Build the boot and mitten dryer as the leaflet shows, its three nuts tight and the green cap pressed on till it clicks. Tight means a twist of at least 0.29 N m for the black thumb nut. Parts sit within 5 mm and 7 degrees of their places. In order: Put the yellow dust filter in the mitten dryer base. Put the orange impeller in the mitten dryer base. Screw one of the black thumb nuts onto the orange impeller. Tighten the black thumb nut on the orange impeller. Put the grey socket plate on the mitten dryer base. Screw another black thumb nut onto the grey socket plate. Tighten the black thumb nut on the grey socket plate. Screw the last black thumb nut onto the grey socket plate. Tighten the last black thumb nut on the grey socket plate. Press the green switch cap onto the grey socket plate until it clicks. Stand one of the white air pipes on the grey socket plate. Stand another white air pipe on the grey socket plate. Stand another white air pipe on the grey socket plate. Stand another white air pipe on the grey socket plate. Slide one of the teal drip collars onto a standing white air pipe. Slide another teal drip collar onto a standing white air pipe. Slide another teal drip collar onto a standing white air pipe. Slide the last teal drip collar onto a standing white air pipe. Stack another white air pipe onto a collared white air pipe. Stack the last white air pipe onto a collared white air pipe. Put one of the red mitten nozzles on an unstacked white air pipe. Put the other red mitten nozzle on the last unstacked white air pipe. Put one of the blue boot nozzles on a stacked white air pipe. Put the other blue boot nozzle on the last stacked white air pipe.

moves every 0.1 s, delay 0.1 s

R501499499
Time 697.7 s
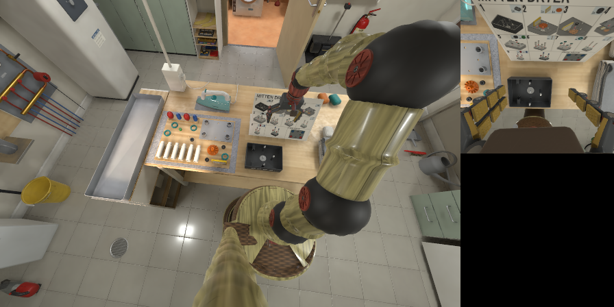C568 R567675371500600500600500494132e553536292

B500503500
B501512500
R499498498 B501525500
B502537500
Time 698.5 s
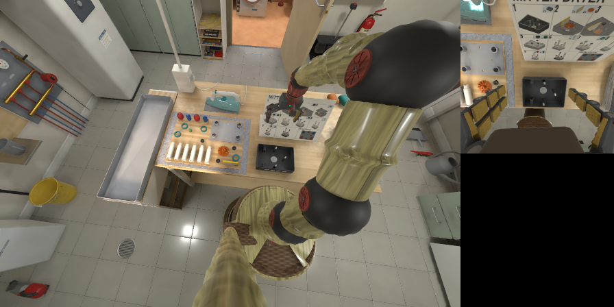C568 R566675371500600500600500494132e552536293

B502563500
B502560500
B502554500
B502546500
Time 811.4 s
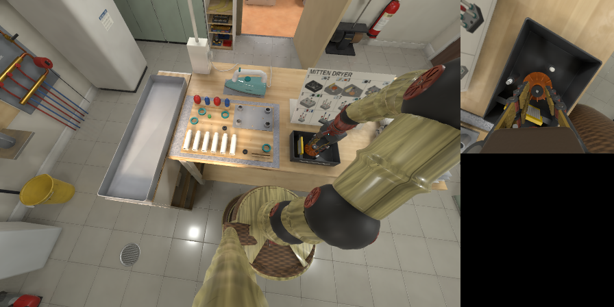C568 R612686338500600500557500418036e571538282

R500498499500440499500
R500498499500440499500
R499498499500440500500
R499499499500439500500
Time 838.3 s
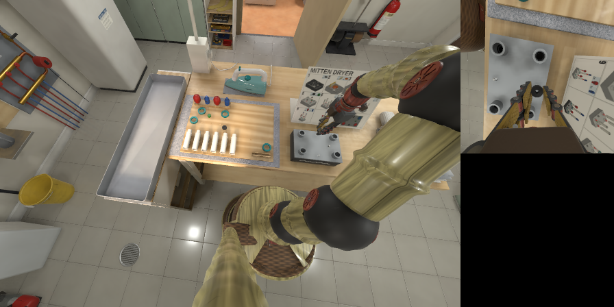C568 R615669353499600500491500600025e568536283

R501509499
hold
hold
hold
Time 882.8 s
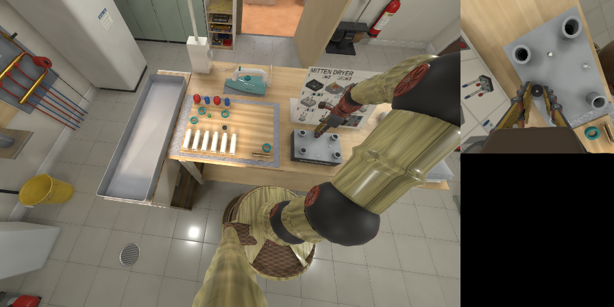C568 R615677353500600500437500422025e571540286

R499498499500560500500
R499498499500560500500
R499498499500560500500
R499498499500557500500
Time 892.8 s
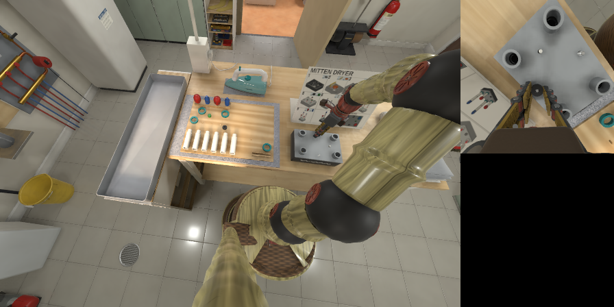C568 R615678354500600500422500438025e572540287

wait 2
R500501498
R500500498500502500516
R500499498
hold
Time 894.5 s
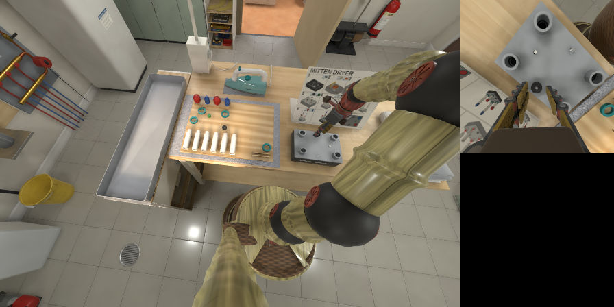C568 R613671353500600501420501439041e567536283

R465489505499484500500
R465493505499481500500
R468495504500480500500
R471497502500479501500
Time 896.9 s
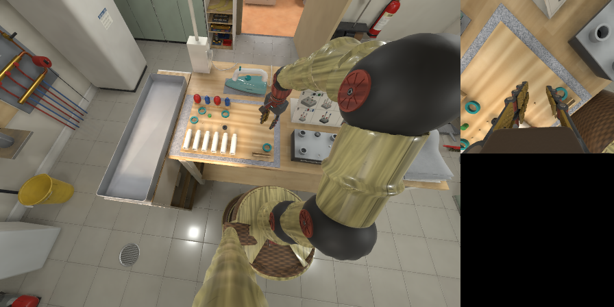C568 R544669365501600500568499427041e544534283

R474500503500479501500
R474500502500480501500
R473500503500480501500
R473500504500480501500
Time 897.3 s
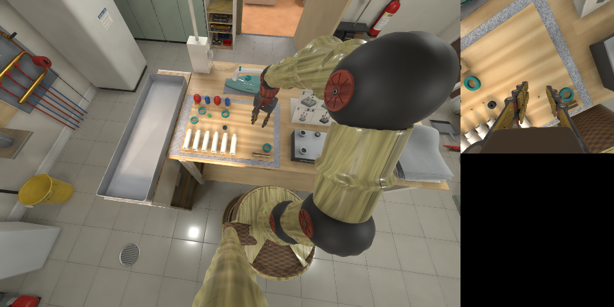C568 R534670366501600500584499446041e542534284

R473499504500479501500
R473500503500479501500
R473500503501480501500
R473501503501480500500
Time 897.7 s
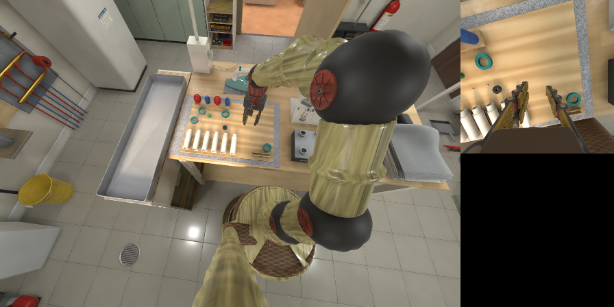C568 R522671368500600500597500476041e537536287

R474500503500480500500
R473501503500479501500
R473501504500479501500
R474502503500480501500
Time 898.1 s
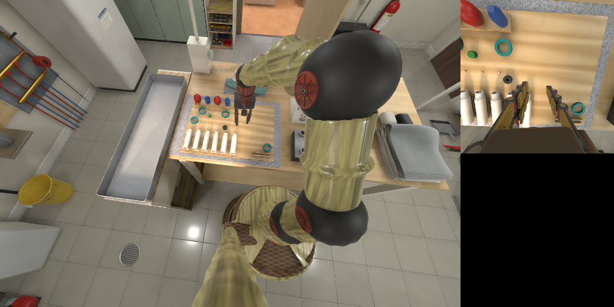C568 R511671370500600500600500505041e532538290

R473503503500480501500
R471504504500480501500
R469506504500480500500
R468510504500484500500
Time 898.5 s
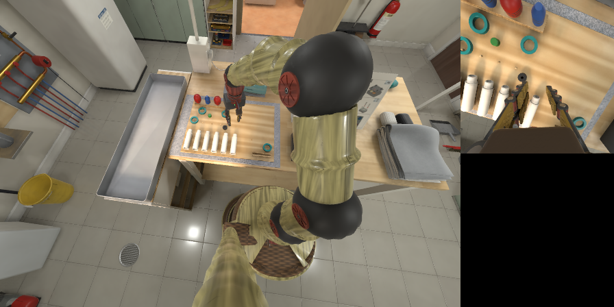C568 R501673372500600500596500529041e528539293

R470514503501488501500
R480516502501494501500
R491516500
R499509500
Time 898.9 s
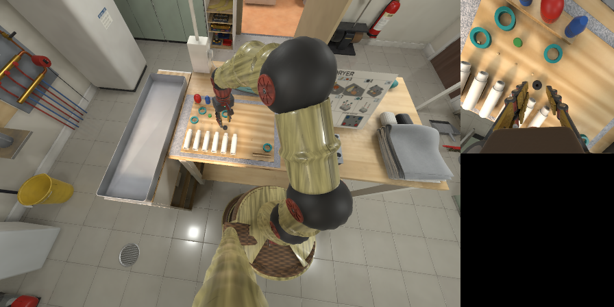C568 R489680373501600500589499546041e522544299

R501503499500500501500
hold
hold
hold
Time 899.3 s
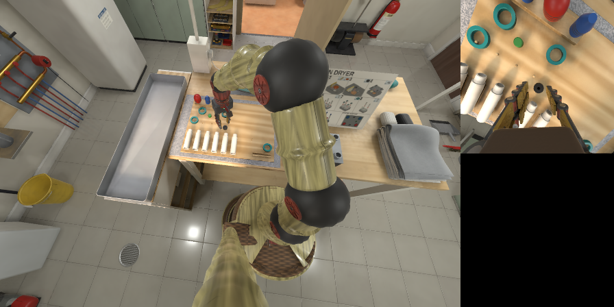C568 R488682373500600500589500546041e521545299

hold
hold
R503498499
hold
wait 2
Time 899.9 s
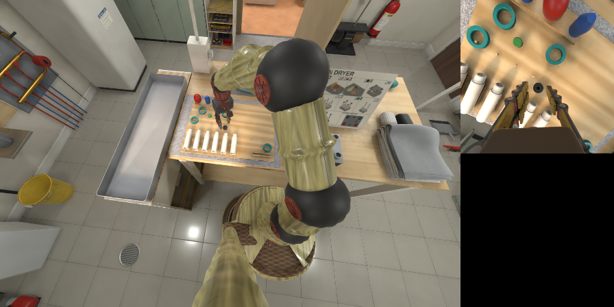C568 R489682373500600500589500546041e522545299

R503507498
R505515497
R505521496
R503517498
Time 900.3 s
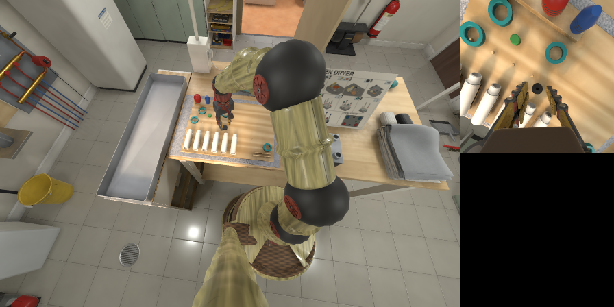C568 R490687373500600500589500546041e521547301

R502510498
hold
hold
R501498499500500500460
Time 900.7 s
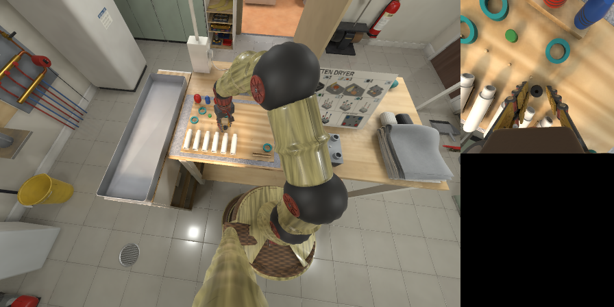C568 R490690373500600500589500546041e521548302

hold
hold
hold
hold
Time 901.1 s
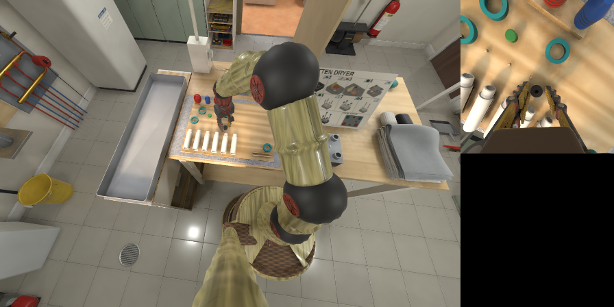C568 R490690373500600500589500546030e521548303

hold
hold
hold
hold
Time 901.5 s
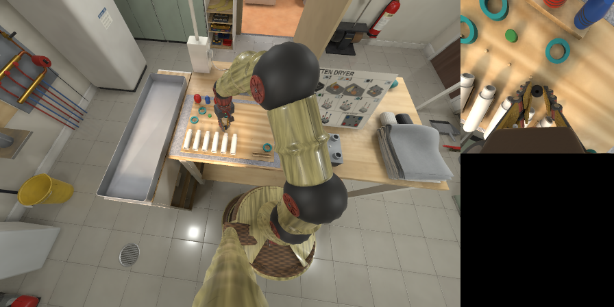C568 R490690373500600500589500546025e521548303

hold
R501489499
R503479498
R512472494501498500500
R524473489500496500500
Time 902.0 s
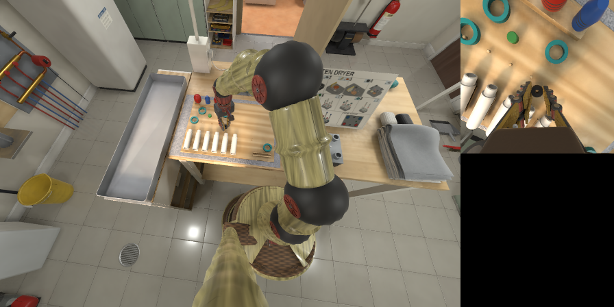C568 R491687373500600500589500546025e522546300

R538475484500493500500
R548477480500489500500
R553480477500485500500
R554482477499484499500
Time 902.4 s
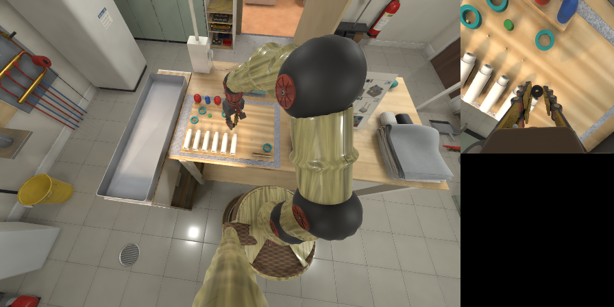C568 R504677367499600501584500554025e530539291

R555485478499484499500
R555487478499483499500
R555487477500483499500
R555487476500483498500
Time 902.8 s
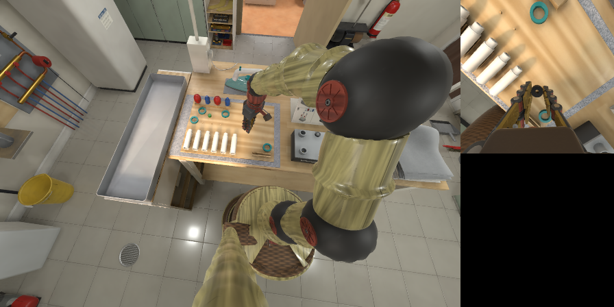C568 R527671358498600500567501574025e541532277

R556487476500484498500
R556488477499484498500
R556489477499483499500
R556490477499483499500
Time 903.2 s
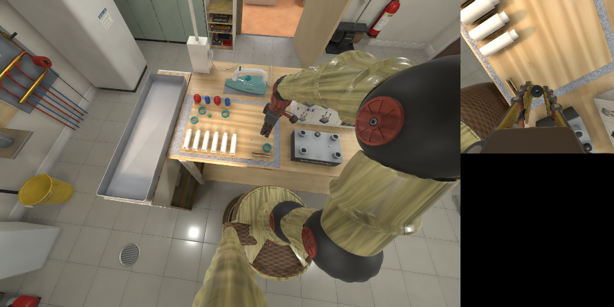C568 R546667350499600501552500586025e546530269

R557490477500483498500
R557491477500484498500
R557492477500483498500
R557494477499483498500
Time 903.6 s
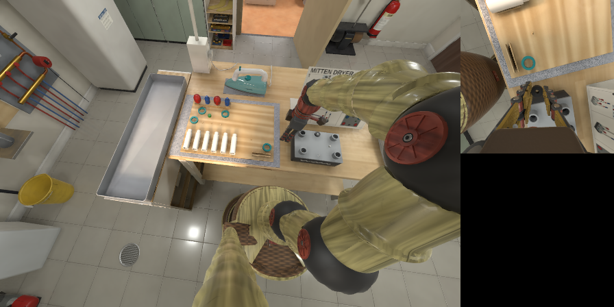C568 R568663341499600501531499595025e549528261

R557496477499483498500
R556498476499484499500
R556501476499484499500
R555505477500486498500
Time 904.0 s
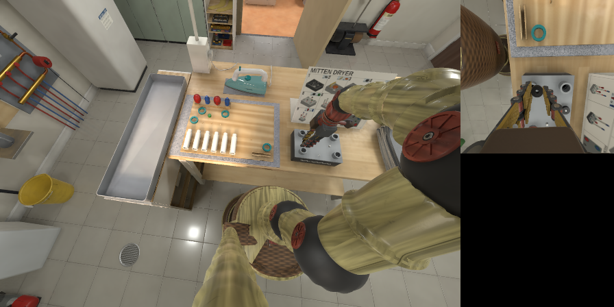C568 R593662331499600501505499600025e553528259

R547511481500490498500
R536516485499494498500
R521519491499497498500
R510518496
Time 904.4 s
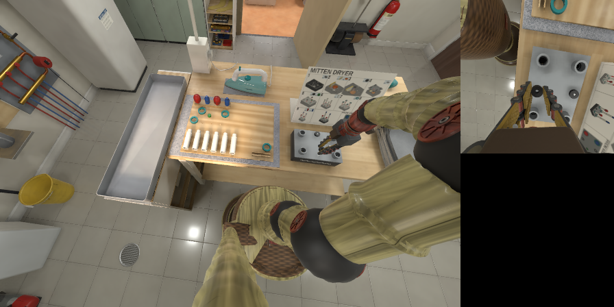C568 R609666324499600501493499600025e558530262

R502511498500499499500
R500504498
hold
hold
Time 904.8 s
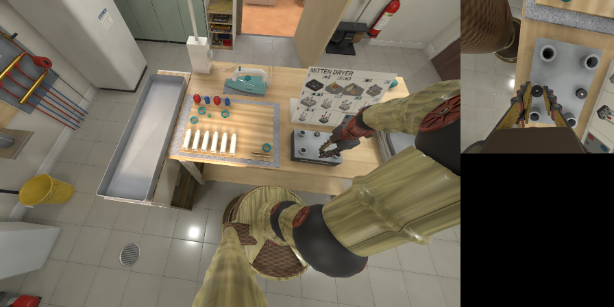C568 R611671323500600500491500600025e561531265

hold
R499499500
hold
R498499500
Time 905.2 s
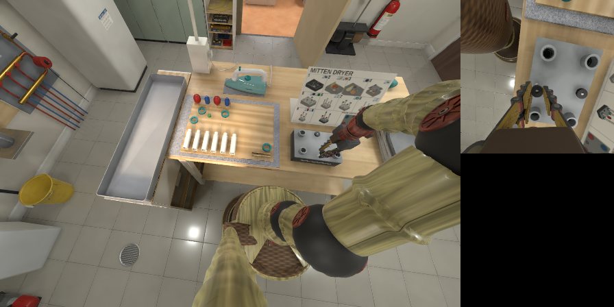C568 R611671323500600500491500600025e561531265

R498499500
R498499499
hold
hold
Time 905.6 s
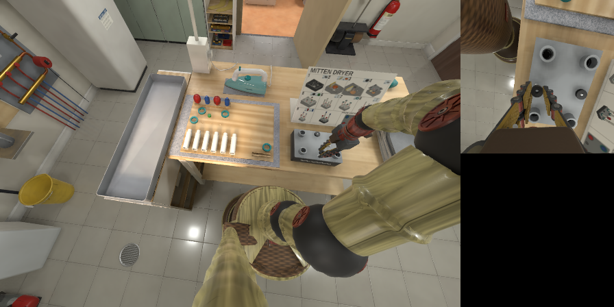C568 R611671323500600500491500600025e561531265

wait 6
R500503498
R500508498
R500511498
R500510499
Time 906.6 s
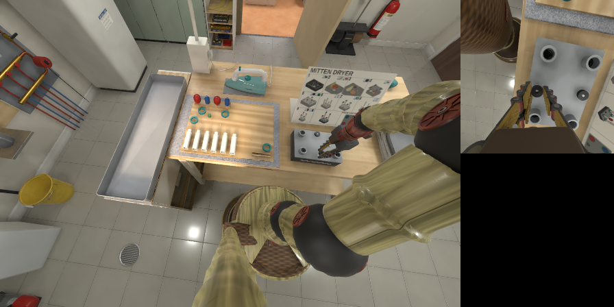C568 R611674323500600500491500600025e562532267

R500506499
hold
hold
R499505499500523500500
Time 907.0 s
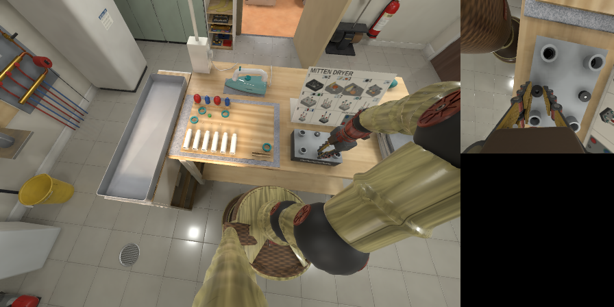C568 R612675324500600500491500600025e563532268

R499505499500546500500
R499505498500558500500
R499505498500559500500
R499505498500560500500
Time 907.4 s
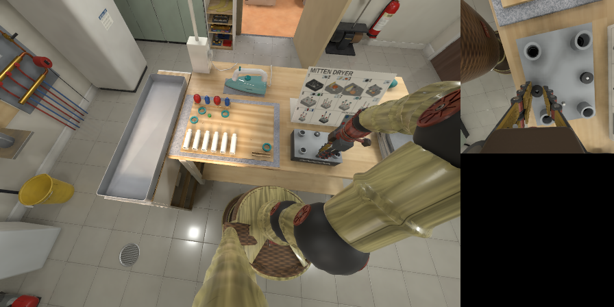C568 R612675324501600500548500588025e563532268

R498505498501560500500
R498505498501559500500
R498505498501559501500
R498505499500559501500
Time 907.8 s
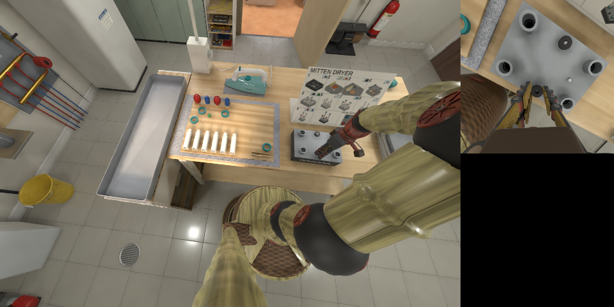C568 R612675324501600500594499534025e562532267

R498505499500560501500
R498505499500560500500
R498505499501560500500
R498505499501559500500
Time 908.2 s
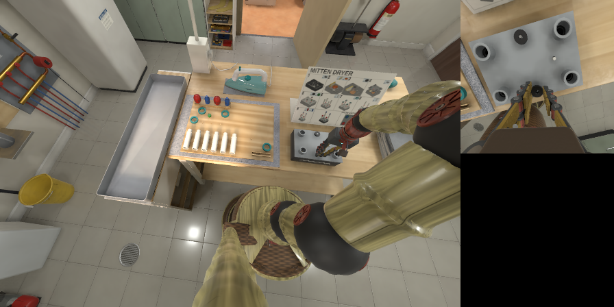C568 R612675324501600500589499455025e563532268

R498505498501559500500
R498506498501560500500
R498506498500560501500
R498505499500560501500
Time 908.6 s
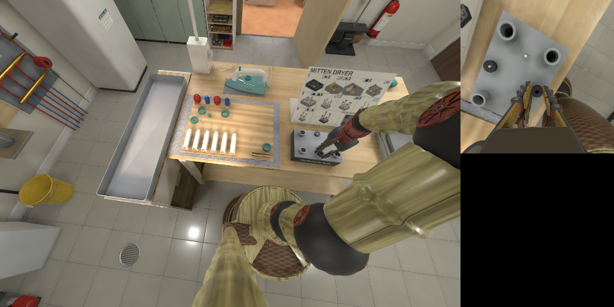C568 R612675324501600500518500402025e563532268

R499505499500559500500
R499505499501559500500
R498505498501560500500
R498505498501560500500
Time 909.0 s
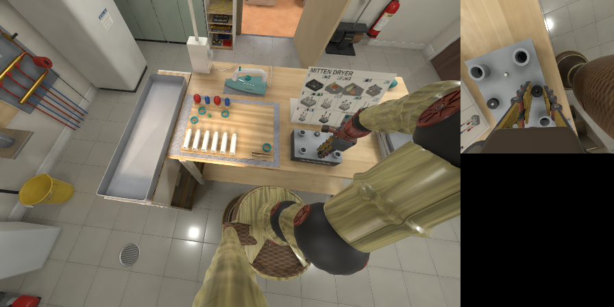C568 R612675324500600500441500419025e563532268

R498505498500560500500
R499505498500559500500
R499505498500559500500
R499505498500560500500
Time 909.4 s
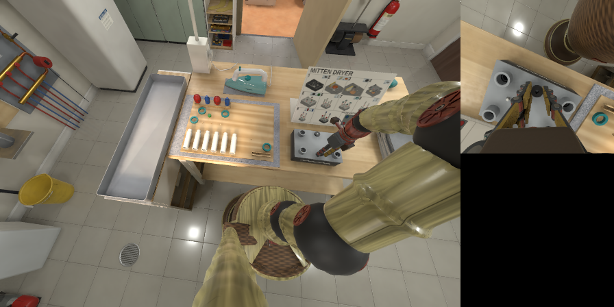C568 R612675324500600500403500477025e563532268

R498505498500556500500
R498505498500537500500
R498505498500516500500
hold
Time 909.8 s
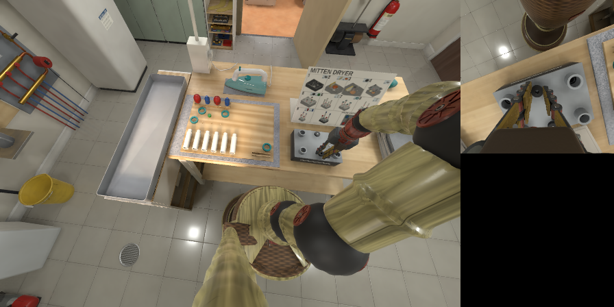C568 R612675324501600500412501548025e563532267

hold
R498502498
R498500498
R499499498
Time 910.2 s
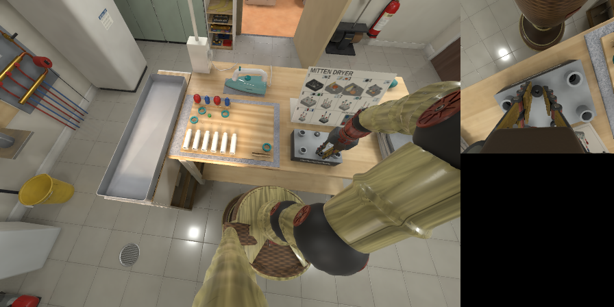C568 R612675324501600500413501549025e562532267

R500499498
hold
R499499499
hold
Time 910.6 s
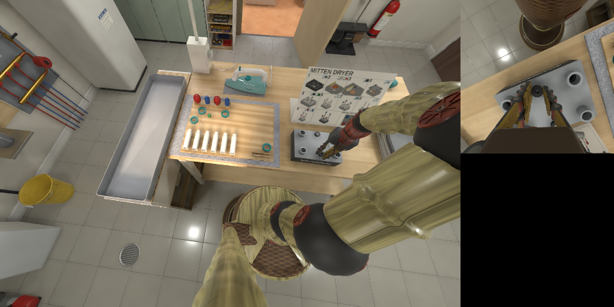C568 R612675323500600500413500549025e562532267

R498499500
R498499499
R497500499
R498499498
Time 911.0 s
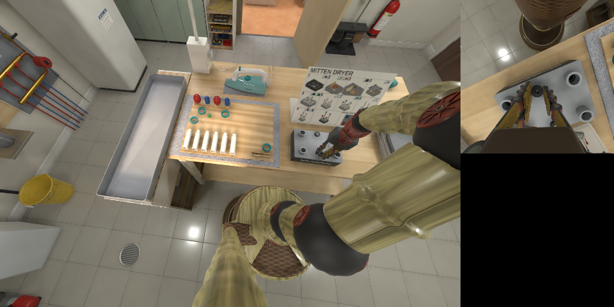C568 R611675323501600500413501549025e562532267

R498499497
hold
R500499498
R501499498
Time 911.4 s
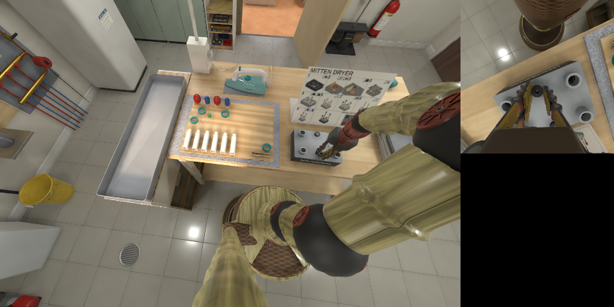C568 R611675323501600500413500549025e562532266

R502499499
hold
R501500500
R499500500
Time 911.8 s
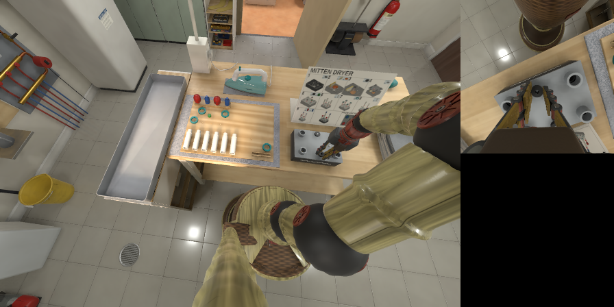C568 R611675323500600500413500549025e562532267

hold
R498502500
R499503499
hold
hold
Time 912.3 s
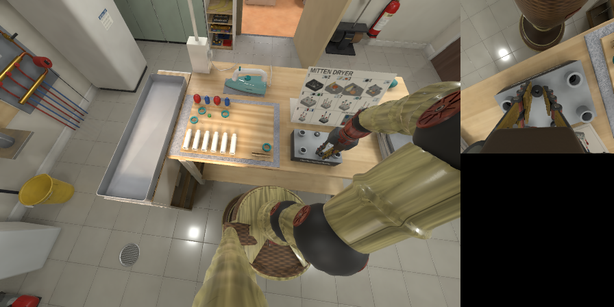C568 R611675323501600500413501549025e562532267

R499498499500498500500
R499493499500494500500
R499492499500489500500
R499494499500485500500
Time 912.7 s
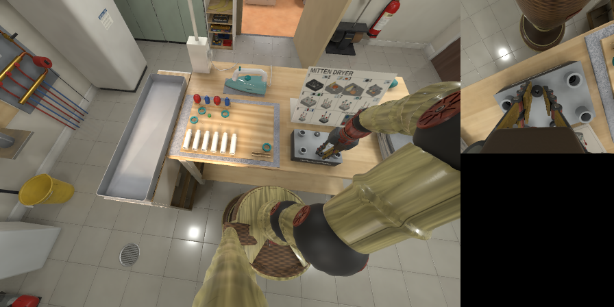C568 R611674323501600500410501544025e561532265

R499497499500482500500
R500497499500480500500
R500497499500480500500
R499498499501480500500
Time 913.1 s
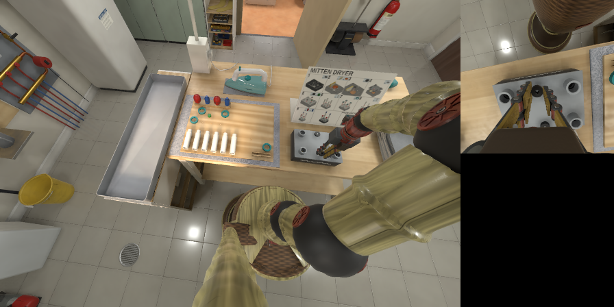C568 R611673323500600500402501520025e561531265

R499498499501479500500
R499498499500479500500
R500498499500479500500
R500498500500479500500
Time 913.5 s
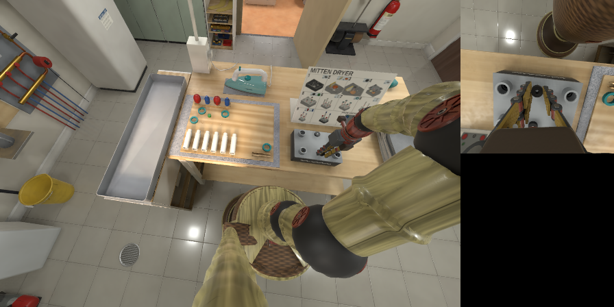C568 R611672323500600500400500491025e561531265

R500498499500479500500
R499498499500479500500
R499498499500479500500
R499498499500480500500
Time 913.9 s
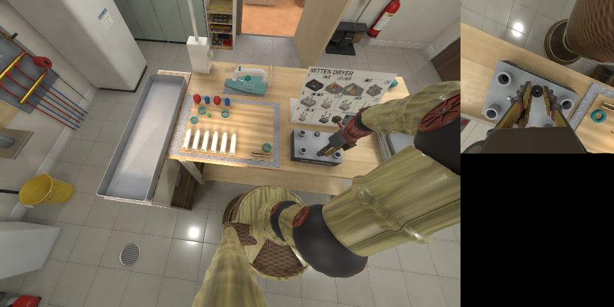C568 R611672323500600500407500462025e561531265

R499498499500480500500
R499498499500479500500
R500498499500479500500
R500498499500479500500
